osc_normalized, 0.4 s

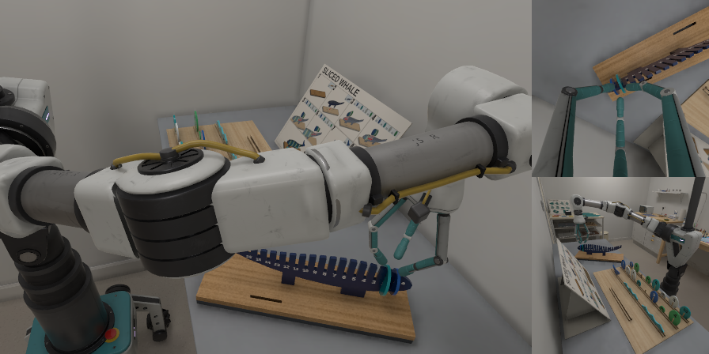R 677 -427 988, -3 2 -100, -10 99 3, 25, tips 0 -19 200, 16 10 199, -16 9 200. Base. Camera 322 -708 1429, 29 76 -59, 95 -32 5

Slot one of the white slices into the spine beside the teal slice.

[-0.124, 0.300, 0.146, 0.002, 0.000, 0.012, 0.48, 0.000, -0.030, 0.000, 0.034, 0.013, 0.000, -0.029, 0.015, 0.000, 0.000, 0.000, 0.000]
